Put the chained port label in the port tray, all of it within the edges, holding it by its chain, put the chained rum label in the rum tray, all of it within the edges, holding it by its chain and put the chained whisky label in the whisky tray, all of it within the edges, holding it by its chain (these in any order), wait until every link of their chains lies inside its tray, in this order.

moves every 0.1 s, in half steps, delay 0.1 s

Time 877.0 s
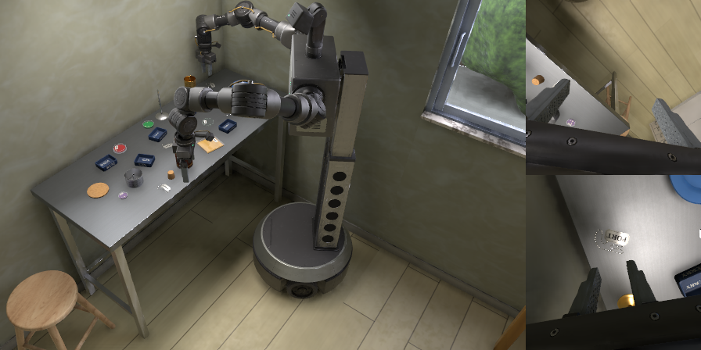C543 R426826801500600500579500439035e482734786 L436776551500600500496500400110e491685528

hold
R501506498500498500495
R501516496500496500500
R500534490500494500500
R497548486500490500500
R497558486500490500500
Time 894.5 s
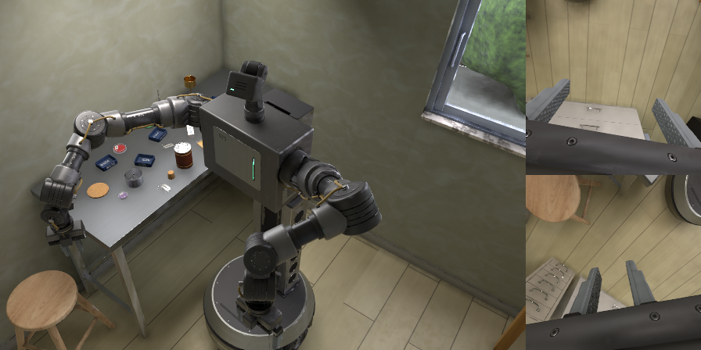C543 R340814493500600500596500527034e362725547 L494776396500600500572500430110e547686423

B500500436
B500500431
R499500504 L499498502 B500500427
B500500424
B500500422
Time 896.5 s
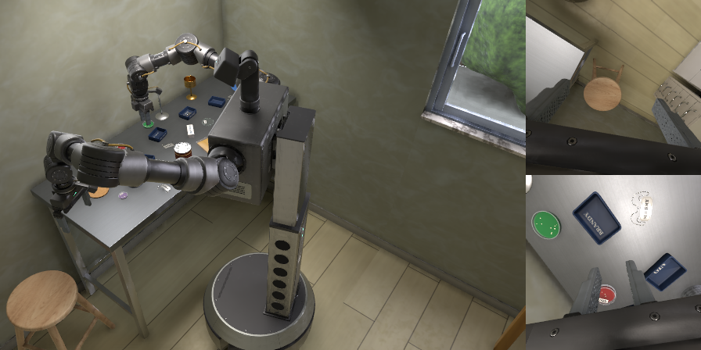C543 R373815678500600500566500425034e431725682 L351776498500600500468500405110e398686461

B500500458
R500498498 B500500464
B500500471
R500498498 L501500498 B500500479
B500500486
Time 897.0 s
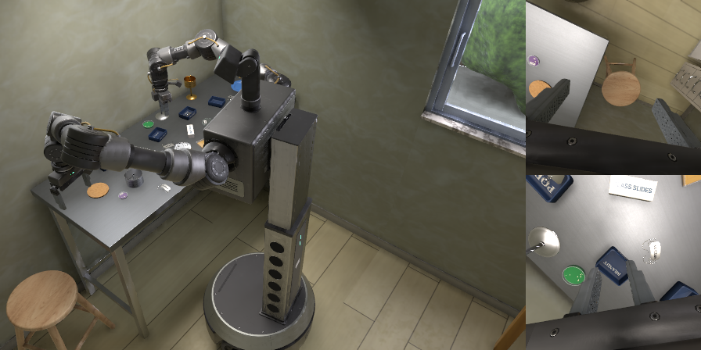C543 R388815693500600500556500417034e445725689 L345776517500600500457500410110e388686473

R497498497 L501500496 B500500493
hold
R500500498
hold
hold
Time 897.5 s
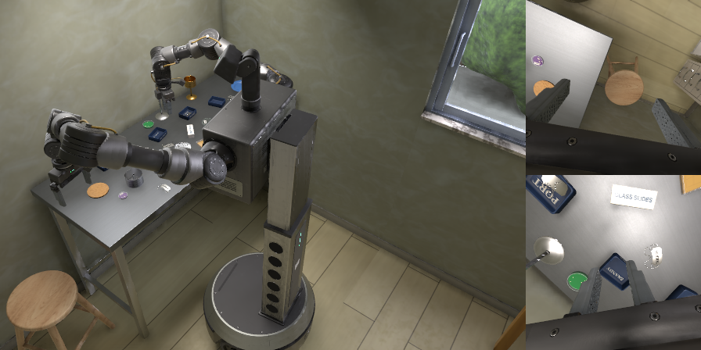C543 R390815694500600500555500416034e448725690 L345776519500600500455500411110e386686476

R500500500
R500500490500498500500
R498502474500496500500
R496504449500492500500
R495506427500488500500
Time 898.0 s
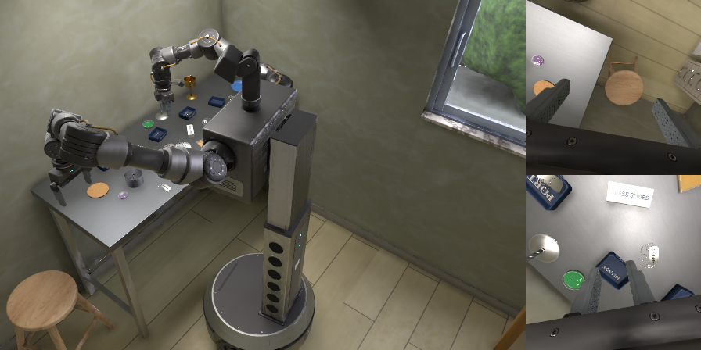C543 R390815691500600500556500417034e448725690 L345776519500600500455500411110e386686476

R495508409500484500500
R494510395500480500500
R494510388500480500500
R498510387500480500500e471500464
R502510387498480500500e470498460
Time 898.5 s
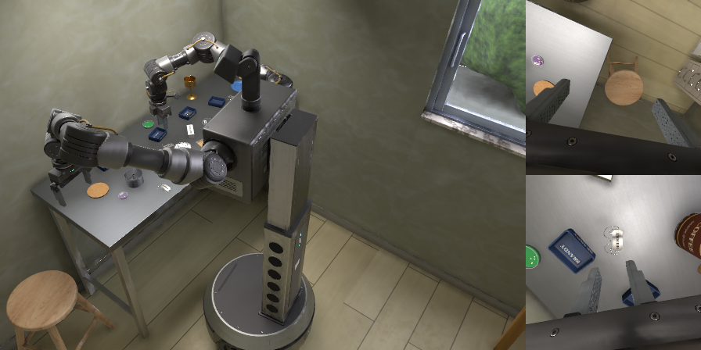C543 R388817665500600500569500427034e443725684 L345776519500600500455500411110e386686476

R505510388498482500500
R507510388500482500500
R509510389500480500500
R513512390500480500500
R518510391498480500500
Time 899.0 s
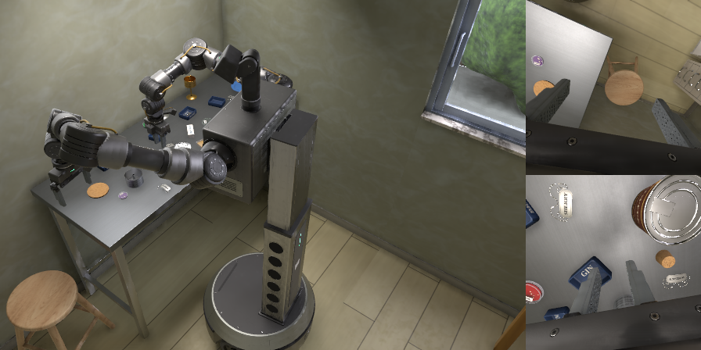C543 R390820636500600500580500441034e434726672 L345776519500600500455500411110e386686476

R522510390498480500500e472502441
R524510392500480500500
R526510391500482500500
R526510393500482500500
R527510403500482500500
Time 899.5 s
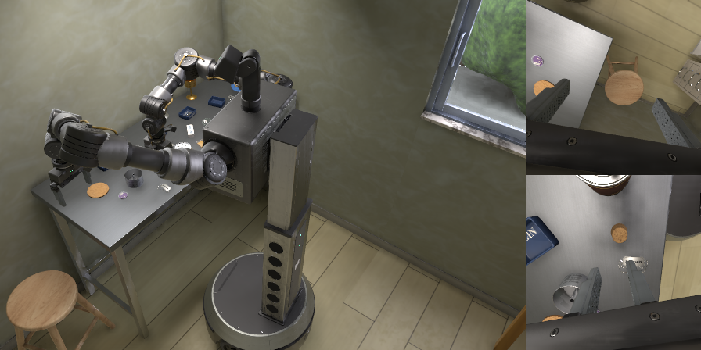C543 R397823604500600500590500457034e426729652 L345776519500600500455500411110e386686476

R524508418500484500500
R517504443498490500500
R511502467498494500500
R505502486
hold
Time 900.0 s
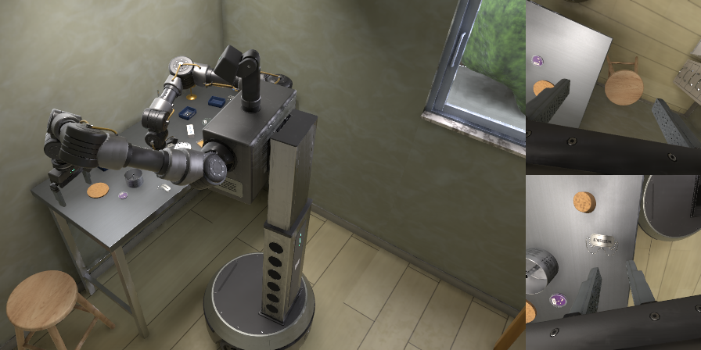C543 R401825591499600500594500465034e423731642 L345776519500600500455500411110e386686476

hold
hold
R498506499 Le496494499
R498516499501500498500
R495532495
R492546494
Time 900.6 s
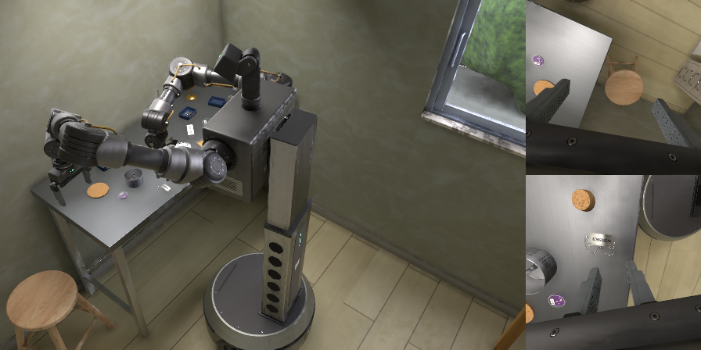C543 R400826590500600500594500465034e423731641 L344776519500600500455500411110e385685476

R490556494
R492560494
R497556497
R498544499
R500532500
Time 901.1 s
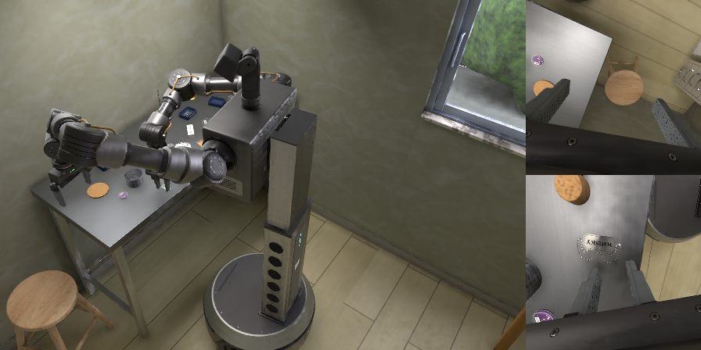C543 R398841589501600500594499465034e422744636 L345776519500600500455500411110e385685476

R500520500
R500514500
R500512500
hold
hold
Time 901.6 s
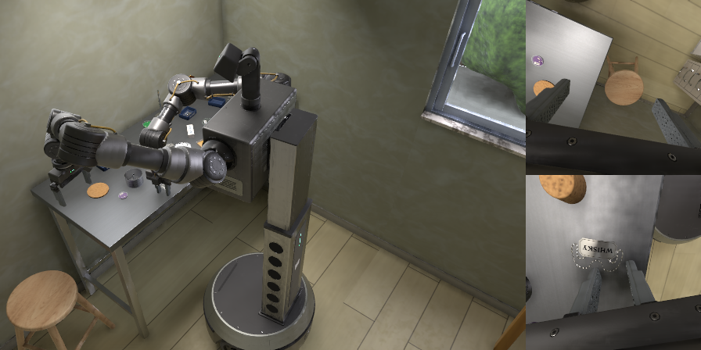C543 R398846589500600500594500465034e422746636 L345776519500600500455500411110e385685476

hold
R500502500500500500466
hold
hold
hold
hold
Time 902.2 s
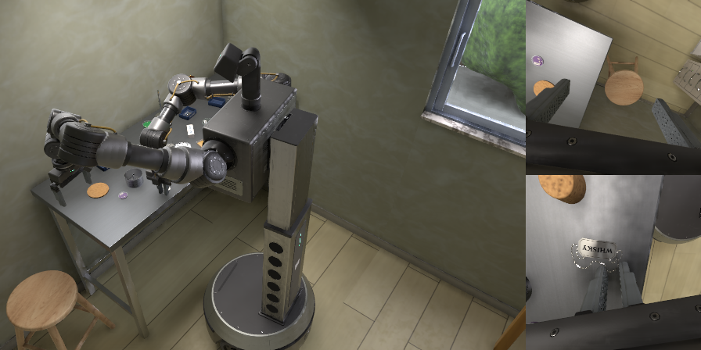C543 R398846589500600500594500465003e422746636 L345776519500600500455500411110e385685476

hold
hold
hold
hold
hold
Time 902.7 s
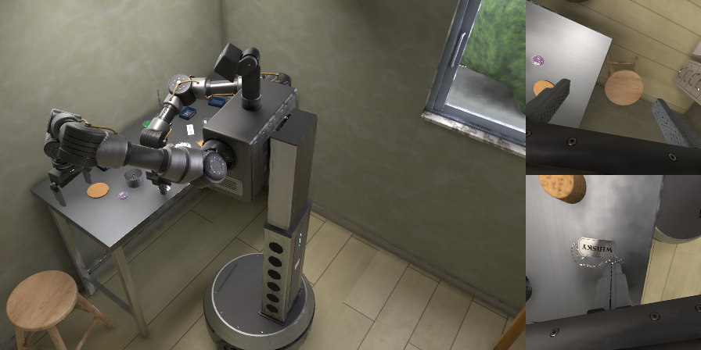C543 R398846589500600500594500465000e422746636 L345776519500600500455500411110e385685476

hold
hold
hold
R502494500
R500482502
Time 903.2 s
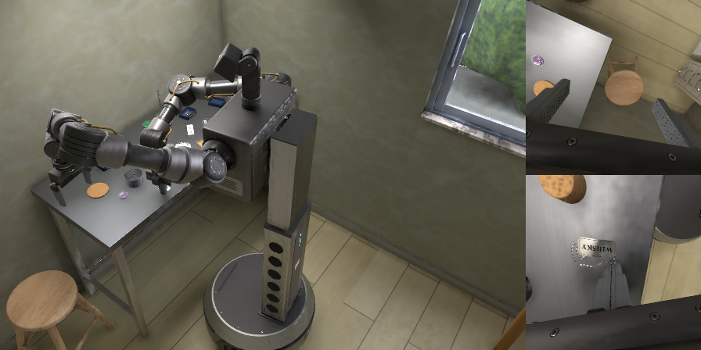C543 R398846589500600500594500465000e422746636 L345776519500600500455500411110e385685476

R499468506
R499458515e500462516
R499448523
R498440527
R499432521
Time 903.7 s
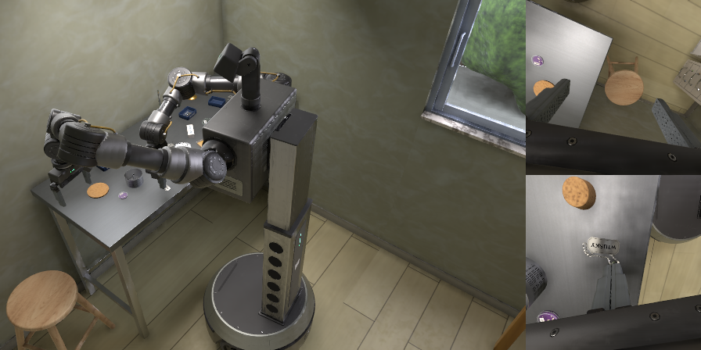C543 R398835592500600500594500465000e423737641 L345776519500600500455500411110e385685476

R497426515
R500420508
R500414502e508434508
R500420500e510424500
R500432500e511428495
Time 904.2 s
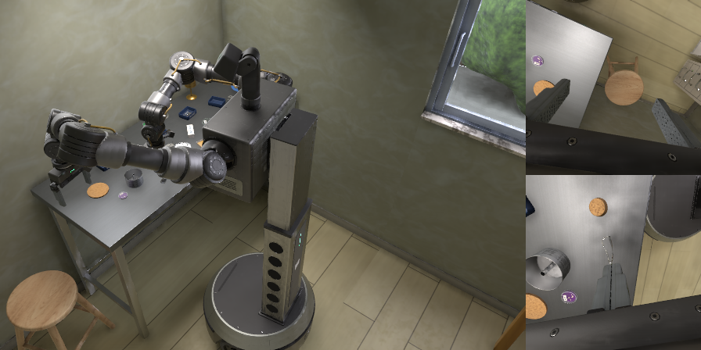C543 R398815595500600500594500465000e425720644 L345776519500600500455500411110e385685476

R500454500e510452498
R500472500
R500486500
hold
hold
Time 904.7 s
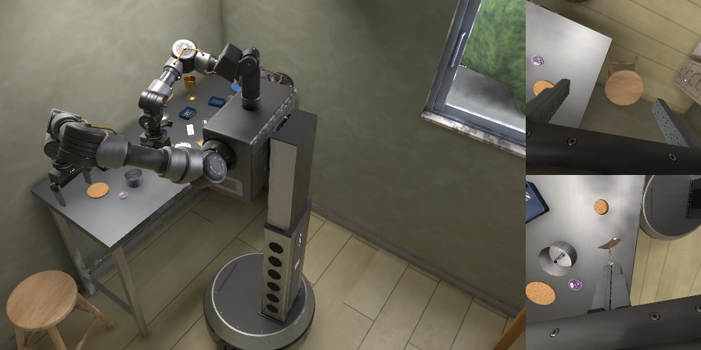C543 R398806595500600500594500465000e426713644 L345776519500600500455500411110e385685476

hold
hold
hold
hold
hold
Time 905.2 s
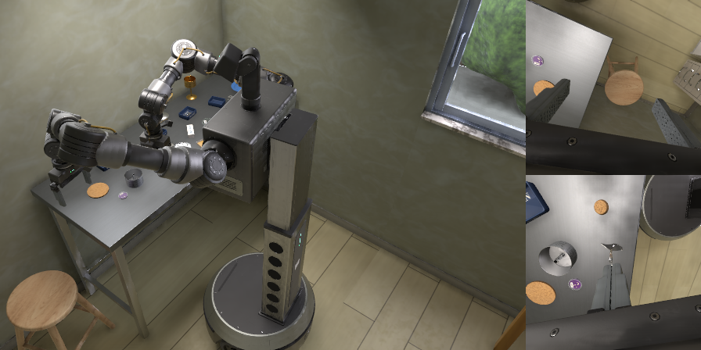C543 R398806595500600500594500465000e426713644 L345776519500600500455500411110e385685476

R503494503
R506486509
R511472520
R517460531
R525446546498502500500
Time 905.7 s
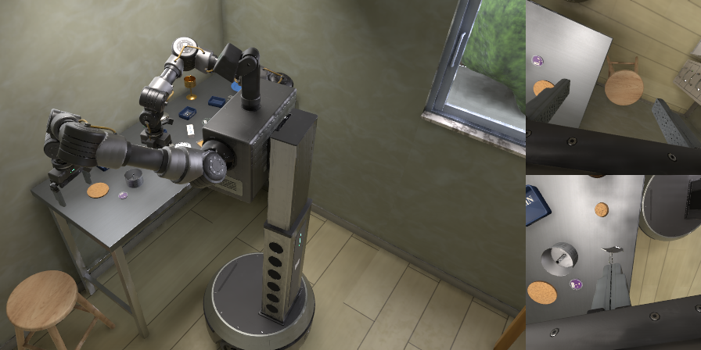C543 R399803597500600500594500465000e427711646 L344776519500600500455500411110e385685476

R532438556e539436554
R539440569500502498500e549430560
R545446578e553446570
R549464585500502500500e556468581
R552484591500502500500e557482585
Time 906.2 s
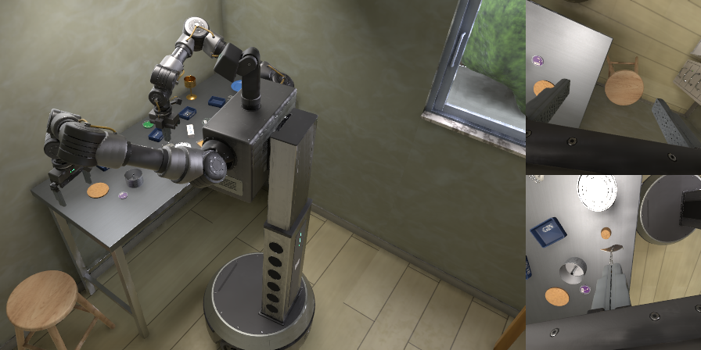C543 R407788612500600500593500464000e438697662 L345776519500600500455500411110e385685476

R553496594
R554500598500502498500
R553500596
R555500596502502500500
R555500594502502500500e580500570
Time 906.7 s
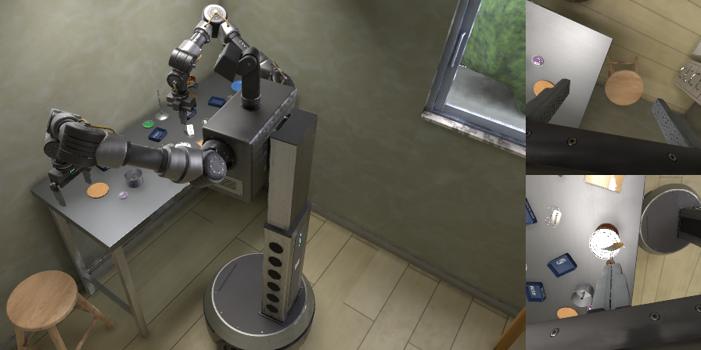C543 R421786637500600499593500462000e454696685 L345776519500600500455500411110e385685476

R555500594e585502566
R553498594500502498500e588504562
R553500596e592494550
R556500598502502500500e597496545
R555500594502502500500e597508545
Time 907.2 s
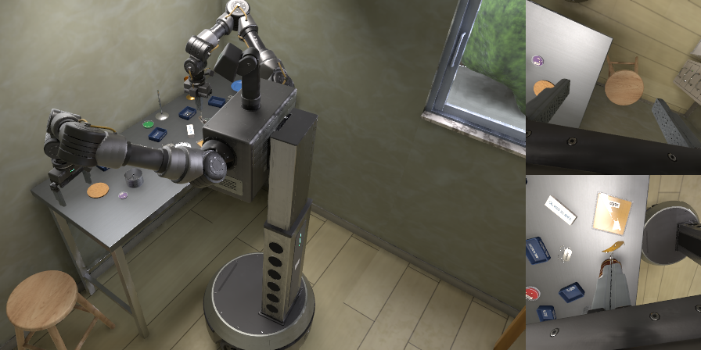C543 R437786665500600499592499461000e483696705 L345776519500600500455500411110e385685476

R553502594502504500500e594518542
R552508593e589526537
R550526589500502500500e580538533
R546544584500502500500e568544527
R542558574e553550523
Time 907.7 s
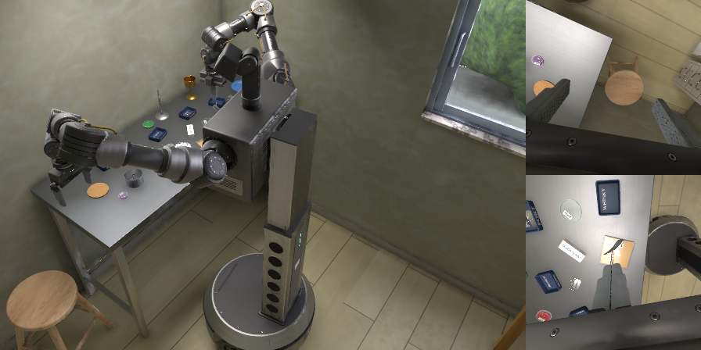C543 R450790689500600499591500459000e505705714 L345776519500600500455500411110e385685476

R535562562502502500500
R527558547
R520548534502502500500
R513532522
R507518513
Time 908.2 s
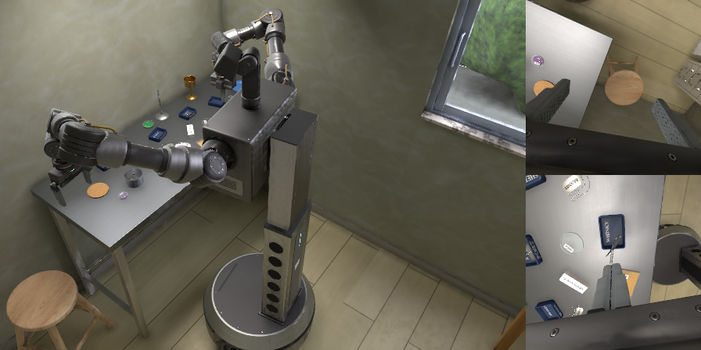C543 R458803702500600499591499458000e512714718 L345776519500600500455500411110e385685476

R504508507
R500502502
hold
hold
hold
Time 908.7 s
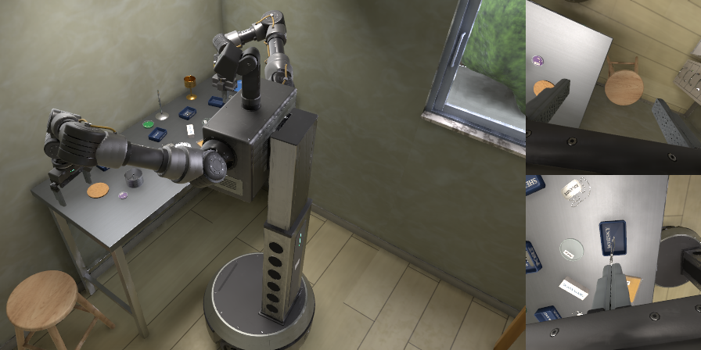C543 R458806704500600500590500457000e513716718 L345776519500600500455500411110e385685476

hold
R500508500
R501520498
R501536496
R501550496
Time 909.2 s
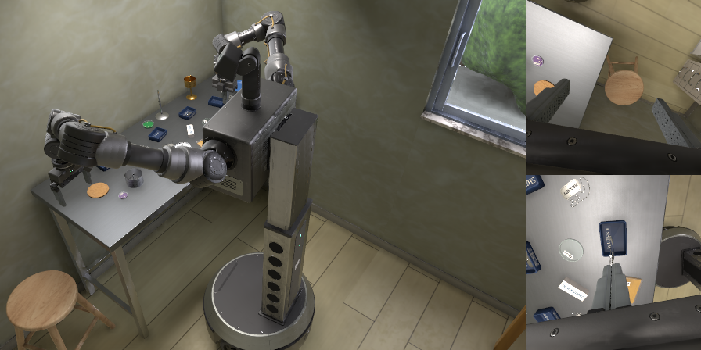C543 R459809703500600500590500457000e512717718 L345776519500600500455500411110e385685476

R501554498
R500550498e493536506
R500542500e499538506
R500536500
R500532500
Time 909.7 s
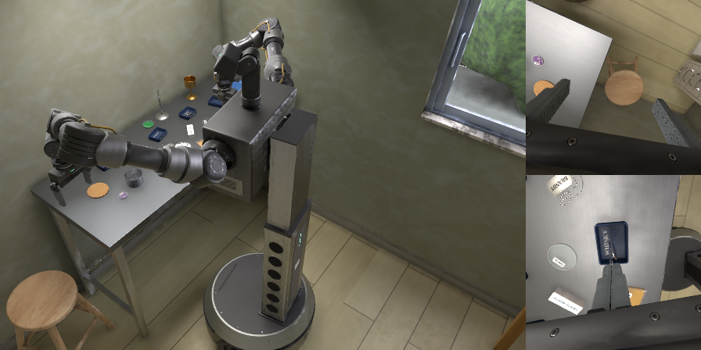C543 R459822703501600500590499457000e510726720 L345776519500600500455500411110e385685476

R500532498e501524504
R500532500e499530502
R500532500e499524502
R500532500e499520502
R500532500e499518502
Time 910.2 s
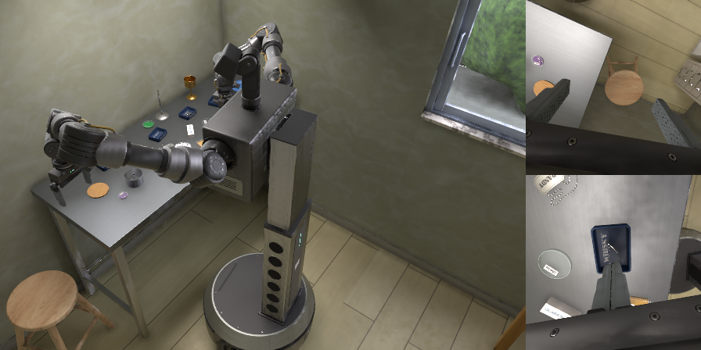C543 R459830703500600500590500457000e508732720 L345776519500600500455500411110e385685476

R500532500e492516500
R502532500
R502528500
R500520500
R500512500
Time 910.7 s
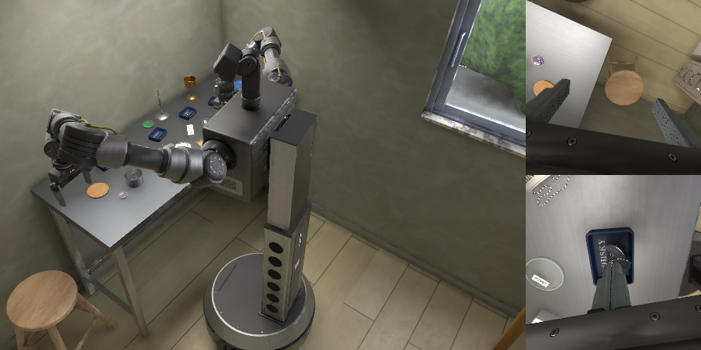C543 R459838703500600500590500457000e507735720 L345776519500600500455500411110e385685476

hold
hold
hold
hold
R500498500500500500534
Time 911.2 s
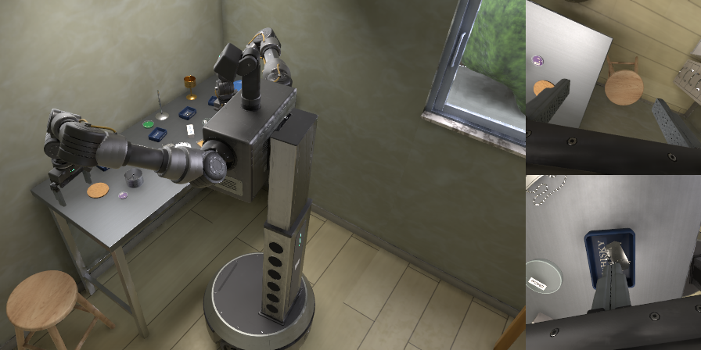C543 R459839703500600500590500457000e507736720 L345776519500600500455500411110e385685476

hold
hold
hold
hold
hold
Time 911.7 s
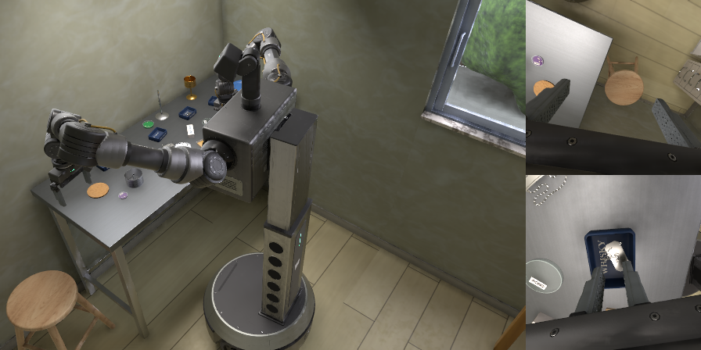C543 R459839703500600500590500457034e507736720 L345776519500600500455500411110e385685476

hold
hold
hold
R500490500
R500476500500500502506
R500456500
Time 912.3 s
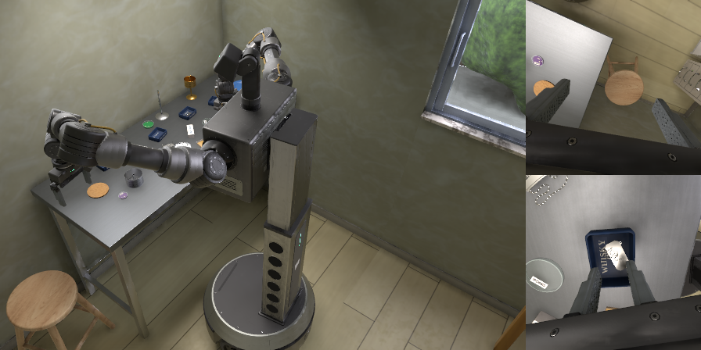C543 R459837703500600500590500457036e508735720 L345776519500600500455500411110e385685476

R505442505500496500500
R518442523500480500500
R530454542500464500500
R543476562500448498500e560486500
R552492574500440498500
